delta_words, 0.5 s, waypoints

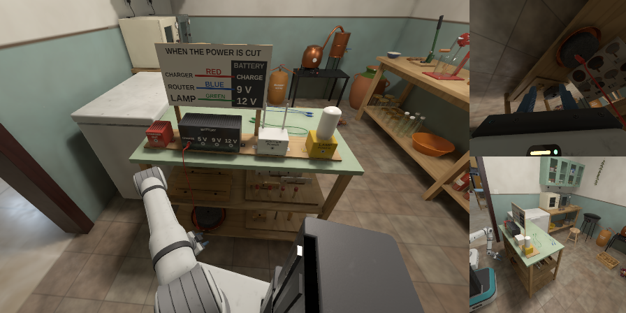R -175 1019 493, 35 74 58, -64 -26 72, 46. Base. Head -75 40. Camera 1369, 0 64 77, 100 0 0

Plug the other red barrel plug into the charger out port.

R right 2 down 48 away 6 ccw 8 tipright 2 B500500500 E501500
